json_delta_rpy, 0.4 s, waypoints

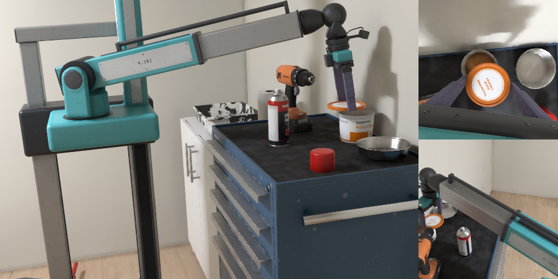R 339 780 128, 4 15 -99, 97 -24 0, 115. Camera 1833 8 470, -94 21 -26, 23 97 -5

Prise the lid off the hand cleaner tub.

{"arm": {"position": {"x": 37.1, "y": -84.2, "z": -21.8}, "rotation": {"roll": -0.4, "pitch": -0.1, "yaw": 7.2}, "grip": 0.84}}
